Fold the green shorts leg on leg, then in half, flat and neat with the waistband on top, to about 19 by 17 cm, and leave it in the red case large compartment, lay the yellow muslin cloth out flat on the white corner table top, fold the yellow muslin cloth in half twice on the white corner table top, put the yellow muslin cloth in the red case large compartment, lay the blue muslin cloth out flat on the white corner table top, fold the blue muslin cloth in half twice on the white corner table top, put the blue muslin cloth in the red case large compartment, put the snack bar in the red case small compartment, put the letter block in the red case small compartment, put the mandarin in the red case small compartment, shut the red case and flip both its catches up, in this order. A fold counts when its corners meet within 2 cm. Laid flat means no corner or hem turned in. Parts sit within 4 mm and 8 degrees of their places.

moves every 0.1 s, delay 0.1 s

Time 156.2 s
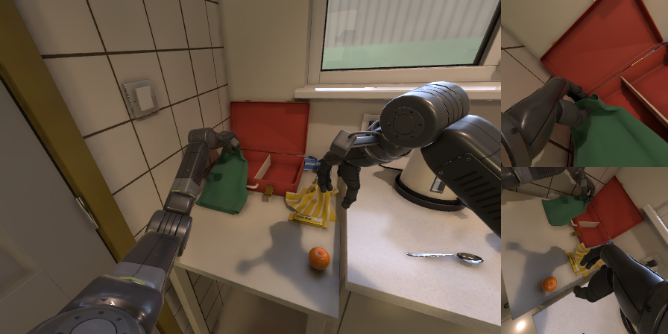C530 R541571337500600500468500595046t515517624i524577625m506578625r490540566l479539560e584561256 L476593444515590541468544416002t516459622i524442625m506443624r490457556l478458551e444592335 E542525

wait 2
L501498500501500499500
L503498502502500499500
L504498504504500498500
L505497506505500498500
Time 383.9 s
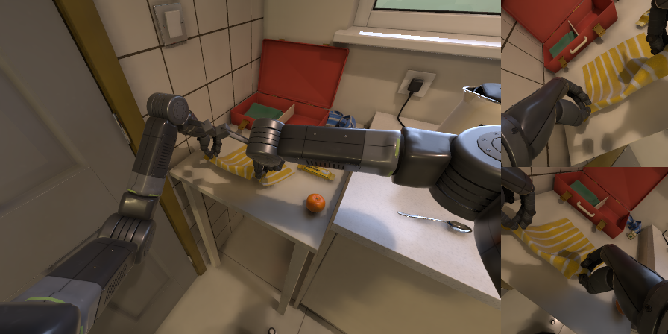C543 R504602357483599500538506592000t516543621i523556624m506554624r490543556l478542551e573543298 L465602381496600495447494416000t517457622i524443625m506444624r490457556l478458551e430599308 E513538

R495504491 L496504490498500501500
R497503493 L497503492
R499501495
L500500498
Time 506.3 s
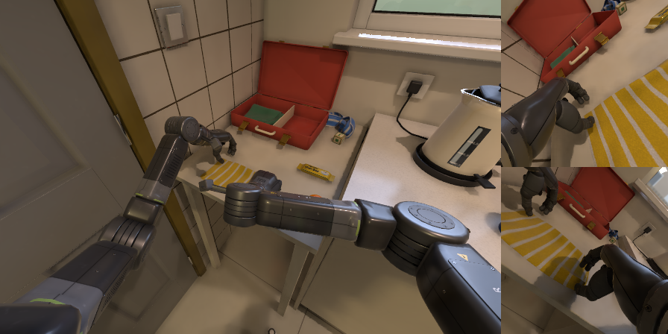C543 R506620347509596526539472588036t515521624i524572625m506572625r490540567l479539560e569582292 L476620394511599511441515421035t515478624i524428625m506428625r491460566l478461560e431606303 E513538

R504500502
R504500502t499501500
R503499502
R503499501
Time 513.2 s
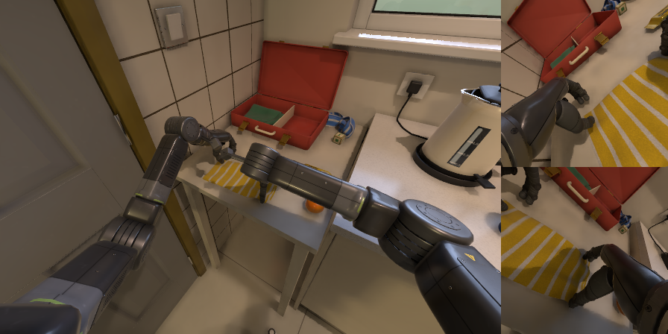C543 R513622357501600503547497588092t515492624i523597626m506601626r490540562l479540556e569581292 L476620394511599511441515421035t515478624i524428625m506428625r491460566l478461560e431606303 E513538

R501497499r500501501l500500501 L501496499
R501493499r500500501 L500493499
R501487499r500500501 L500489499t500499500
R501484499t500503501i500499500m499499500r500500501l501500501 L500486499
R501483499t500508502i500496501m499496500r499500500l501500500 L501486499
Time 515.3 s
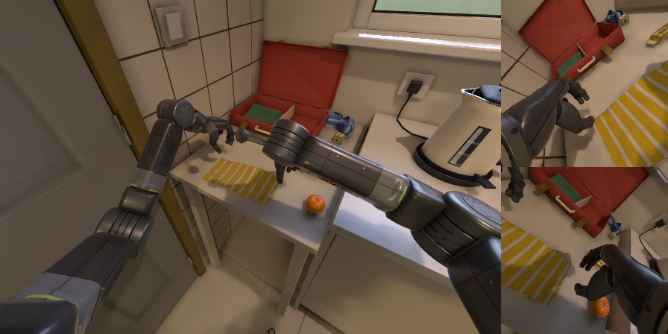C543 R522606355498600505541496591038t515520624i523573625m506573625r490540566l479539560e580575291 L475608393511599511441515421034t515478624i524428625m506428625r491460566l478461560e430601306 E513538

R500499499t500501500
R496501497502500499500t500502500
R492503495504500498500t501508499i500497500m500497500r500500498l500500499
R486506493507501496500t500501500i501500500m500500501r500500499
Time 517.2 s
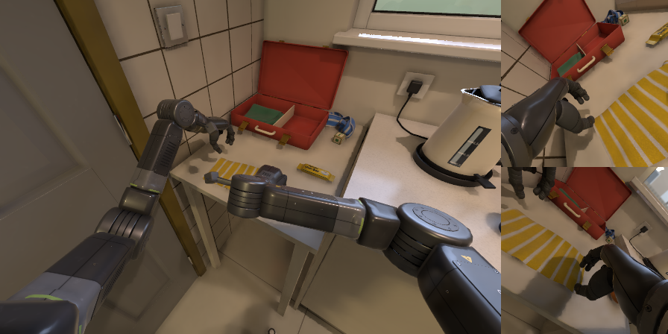C543 R510618349511596525542473587035t515522625i524572625m506572625r490540566l479539560e570582291 L475608393511599511441515421034t515478624i524428625m506428625r491460566l478461560e431601306 E513538

R501503499
R500503499
R501503499e499499500
R500503499e499499501
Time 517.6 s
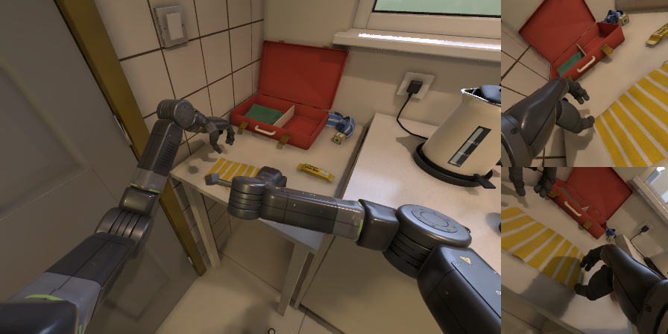C543 R510619349511596525542473587035t515522625i524572625m506572625r490540566l479539560e570583291 L475608393511599511441515421034t515478624i524428625m506428625r491460566l478461560e431601306 E513538

R501502499
R501502499500501500500
R501499499500500500500
R501499499500500500500
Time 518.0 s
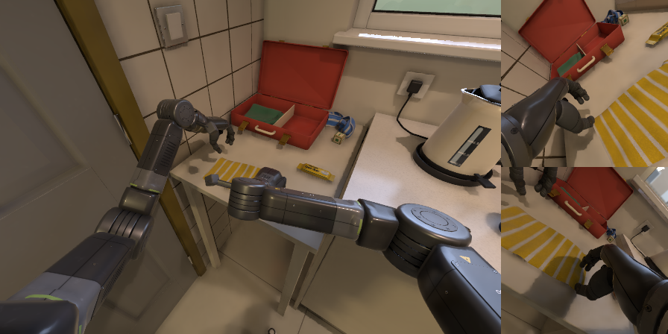C543 R509619349510596525542473586034t515522624i524572625m506572625r490540566l479539560e570583291 L475608393511599511441515421034t515478624i524428625m506428625r491460566l478461560e431601306 E513538

hold
R501499499
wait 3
R502500500
R502500501
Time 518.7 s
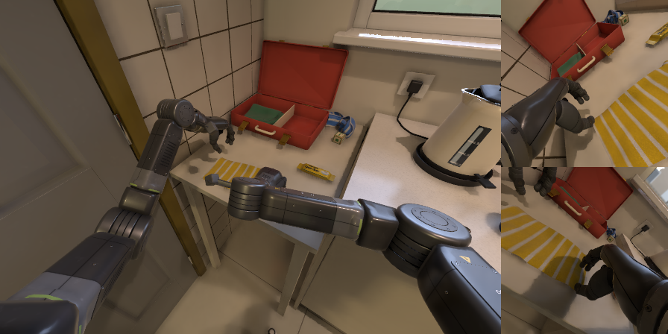C543 R510619349510596525542473587035t515522625i524572625m506572625r490540566l479539560e570583291 L475608393511599511441515421034t515478624i524428625m506428625r491460566l478461560e431601306 E513538

R503500502
R504500503
R504500503t500499499
R504499503
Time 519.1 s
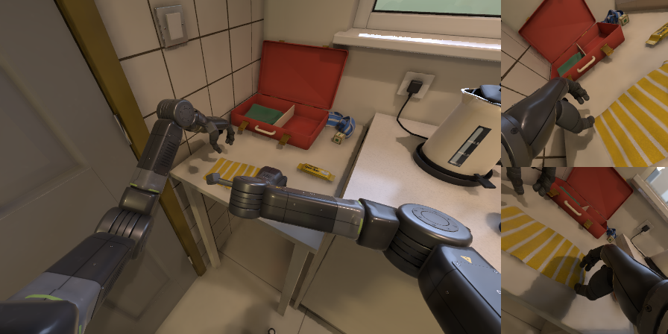C543 R510619351510596525542473587035t515522625i524572625m506572625r490540566l479539560e570583291 L475608393511599511441515421034t515478624i524428625m506428625r491460566l478461560e431601306 E513538

R503499503
R503499503
R503499502
R503499502t500500501
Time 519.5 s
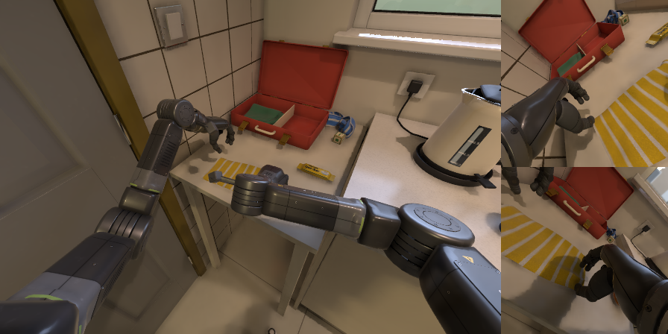C543 R511620352510596525542473587036t515521624i524572625m506572625r490540566l479539560e571582291 L475608393511599511441515421034t515478624i524428625m506428625r491460566l478461560e431601306 E513538

R503500502
hold
R502501500t500501500
hold
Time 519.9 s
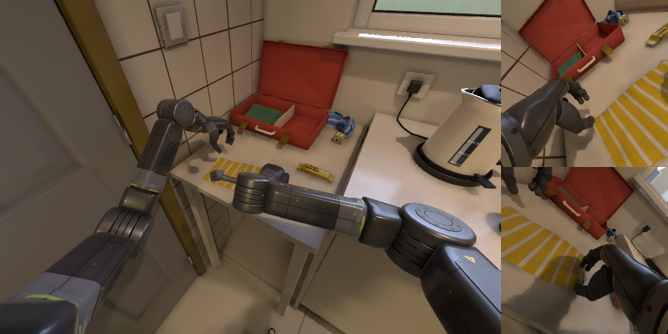C543 R512620353510596525542473587035t515521624i524572625m506572625r490540566l479539560e571582291 L475608393511599511441515421034t515478624i524428625m506428625r491460566l478461560e431601306 E513538

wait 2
R501499499499500501500
R502498500498500501500
R503498501497501502500
R503497502496501502500
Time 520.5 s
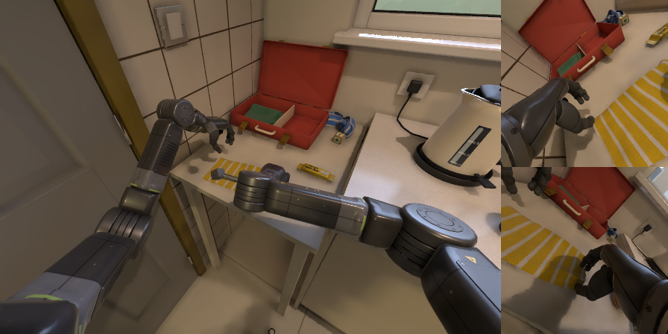C543 R512619353509597523542475587035t515522624i524572625m506572625r490540566l479539560e571582291 L475608393511599511441515421034t515478624i524428625m506428625r491460566l478461560e431601306 E513538

R503498503495501502500
R503498504495501502500
R503500504495501502500
R503500504496501503500
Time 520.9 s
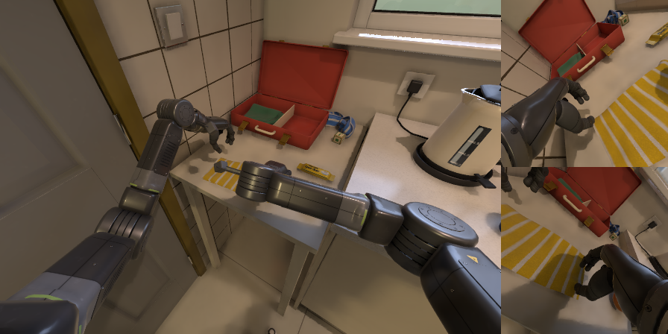C543 R513619354507598516544482588035t515522624i524572625m506572625r490540566l479539560e571582291 L475608393511599511441515421034t515478624i524428625m506428625r491460566l478461560e430601306 E513538

R503501503496501503500
R503501502495501502500
R502502501495501502500
R501502500496501502500
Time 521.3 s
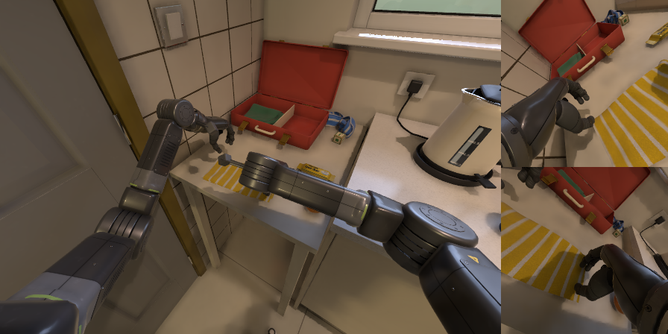C543 R514620356504599509546490588035t515522624i524572625m506572625r490540566l479539560e570582291 L475608393511599511441515421034t515478624i524428625m506428625r491460566l478461560e430601306 E513538

R501503499497501502500
R501503499497501501500
hold
hold
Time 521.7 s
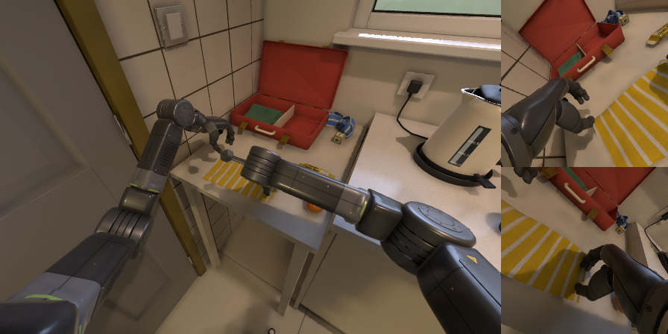C543 R514621356502600505548495588034t515523624i524572625m506572625r490540566l479539560e570582291 L475608393511599511441515421034t515478624i524428625m506428625r491460566l478461560e431601306 E513538

hold
hold
Rt500499501
R501502499
Rt500498501
hold
Rt501498500
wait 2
R500499498501499499500
R500498497502498499500
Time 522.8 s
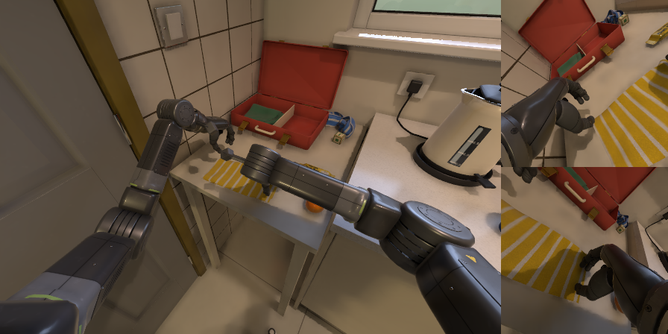C543 R514621356502600504548495588035t515522624i524572625m506572625r490540566l479539560e570582292 L475608393511599511441515421034t515478624i524428625m506428625r491460566l478461560e431601306 E513538

R500496496503497498500
R499494495503497498500
R498493495502498498500
R499496495502499499500t500503500i500498500m500498500
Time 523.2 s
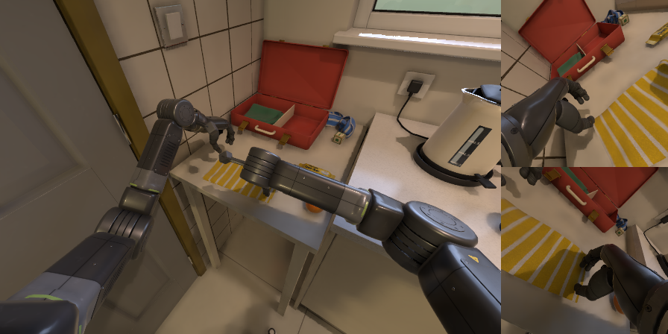C543 R514619355504600508544491589036t515521625i524572625m506572625r490540566l479539560e571581291 L475608392511599511441515421034t515478624i524428625m506428625r491460566l478461560e430601306 E513538

R499498494502499499500t500504499i500499500m500499500l500500499
R499500492t500509498i500497499m500496499r500500498l500500498
R498500491501499500500t499504500i500496500m500496500r499500500l500499500
R498500491501499500500t500501500i500499500m500499500
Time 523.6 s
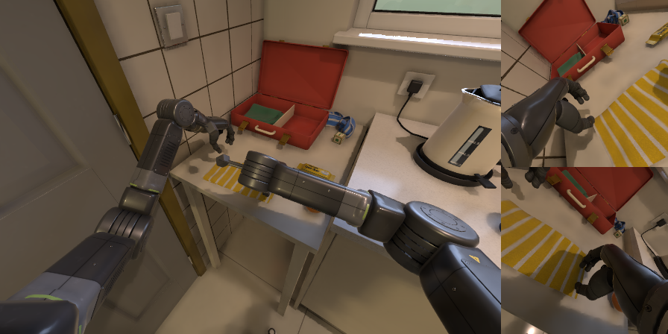C543 R513619353505599510543489590027t516527623i524569625m506569625r490540565l479539559e571582291 L475608393511599511441515421034t515478624i524428625m506428625r491460566l478461560e431601306 E513538

R498500491t500505499i500497500m500497499r500501499l500500499
R498500490501500499500t500502500i500498500m500496500r500501500l500501500
R498500491t500502501i500497501
R498500493i500497501m500497501r500500501l500500501
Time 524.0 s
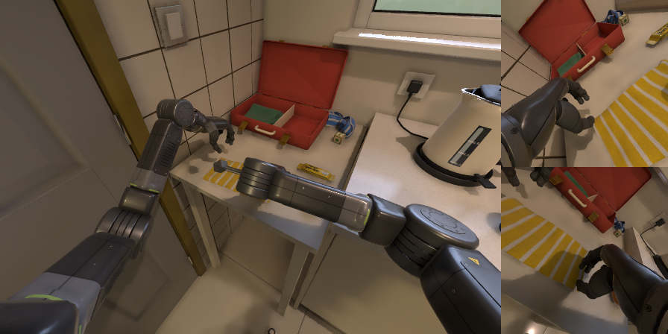C543 R512620349506599511542487590020t515530624i524566625m506564625r490541566l479539559e571583290 L475608393511599511441515421034t515478624i524428625m506428625r491460566l478461560e430601306 E513538

R499500496500499500500t500503500i500496500m500497500
Rt500504499
Rt500501500m500499500
Rt500503499i500498499m500499499
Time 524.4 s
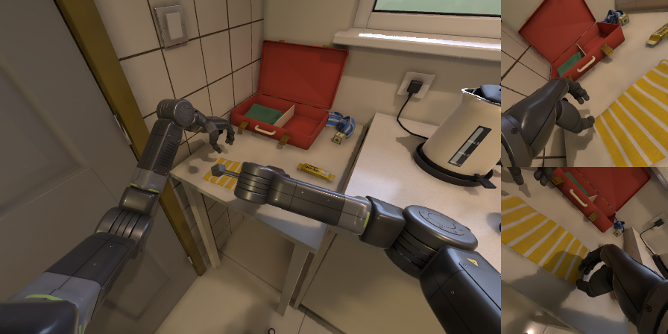C543 R511620348506599511541488590014t515533624i524562625m506561625r490540566l478539560e572583290 L475608393511599511441515421034t515478624i524428625m506428625r491460566l478461560e431601306 E513538

Rt501508498i499495499m500496499r500500497l501500498
Rt499500500i500499500m501500500r500499500l501500500
Rt500503500i500499500m500498500r500500499l500500499
Rt499495502i501502501m500502501r500500501l500500501
hold
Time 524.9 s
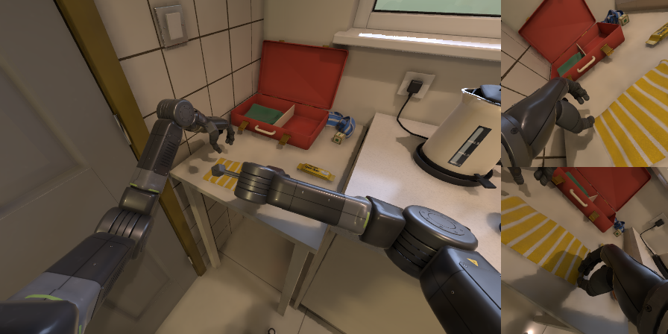C543 R511620348506599511541488590009t515536624i524560625m506559625r490540565l479539559e572583290 L475608393511599511441515421034t515478624i524428625m506428625r491460566l478461560e431601306 E513538

R501499498r500500501
R501500498t500499500i500501500
R501502498
R500502498
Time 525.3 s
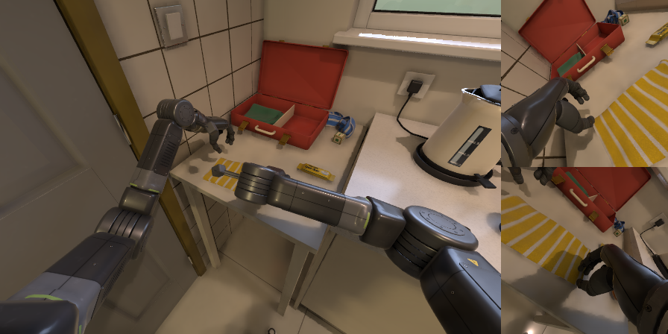C543 R511620348506599511541488590014t515532624i524561625m506561625r490540566l479539560e572584290 L475608393511599511441515421034t515478624i524428625m506428625r491460566l478461560e431601306 E513538

R500502498
R500502498
R501499499
hold
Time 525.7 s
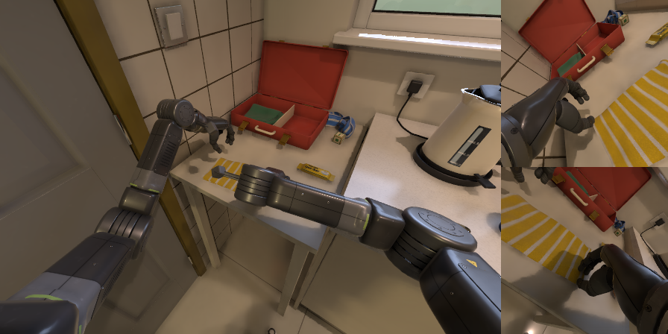C543 R511621348506599511541488590013t515534624i524562625m506561625r490540566l479539560e572584290 L475608393511599511441515421034t515478624i524428625m506428625r491460566l478461560e431601306 E513538

Rt501498500
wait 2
R500499499t500499501
hold
R500499500
R501500501
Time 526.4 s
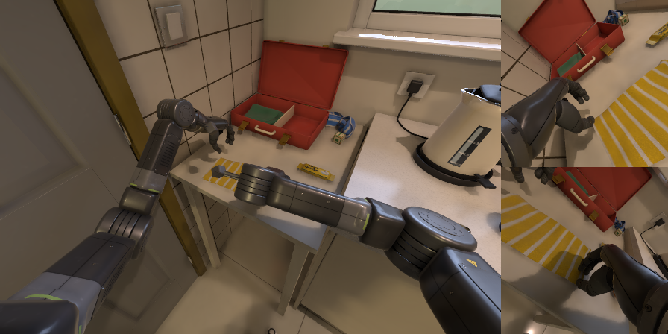C543 R511621348506599511541488590014t515532625i524562625m506561625r490540566l479539560e571584290 L475608393511599511441515421034t515478624i524428625m506428625r491460566l478461560e431601306 E513538

R502500502
R503501502
R503501502t501500500
R503500502
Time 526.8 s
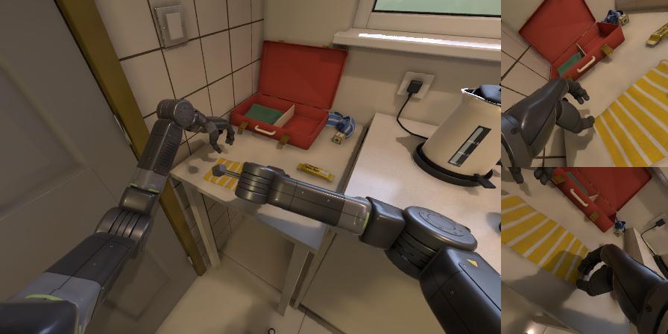C543 R511621349505599511541488590015t515531625i524562625m506561625r490540566l479539560e572584290 L475608393511599511441515421034t515478624i524428625m506428625r491460566l478461560e431601306 E513538

R503500503
R503500503t501501499
R503500502
R503500502t501501499
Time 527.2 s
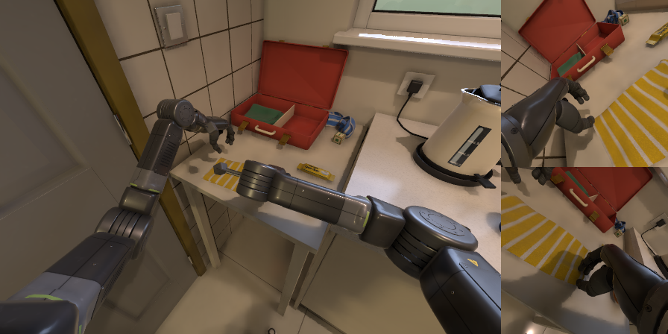C543 R512621350506599511541488590014t515532624i524562625m506561625r490540566l479539560e572583290 L475608393511599511441515421034t515478624i524428625m506428625r491460566l478461560e431601306 E513538

R503500502
R502499502t500501500
R502499502
R502500502t500502500i499498500m500498500
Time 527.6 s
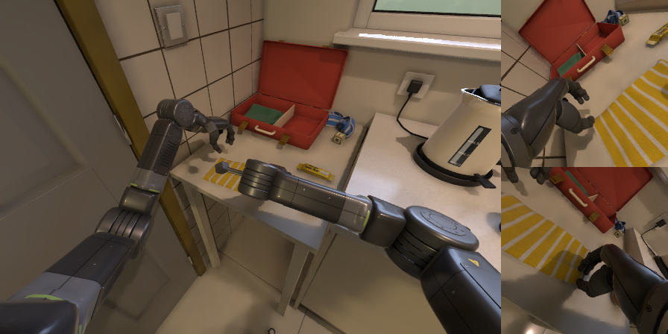C543 R513621352506599511541488590014t516532624i524562625m506561625r490540566l479539560e572583290 L475608393511599511441515421034t515478624i524428625m506428625r491460566l478461560e431601306 E513538

R502500501t500506499i499495499m500496499r500500498l500500498
Rt500507498m500496498r500500497l501500497
R501500500t500504499m500497499r500500497
Rt499500500m500499500r500500497l501500497
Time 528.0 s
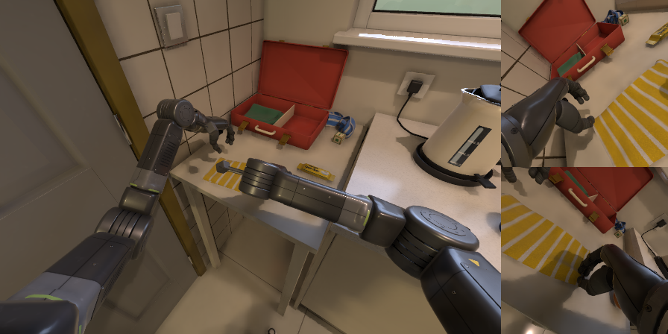C543 R513621352506599511541488590004t516538623i523557625m506557624r490540563l479539557e572583290 L475608393511599511441515421034t515478624i524428625m506428625r491460566l478461560e431601306 E513538

Rt500498501m500500501
Rt500498501i501500500r500501498l500501499
Rr500501500
Rr500501501l500500501
Rr500500502l500500502
R501500499t500498500
R501501499499500501500r500500502
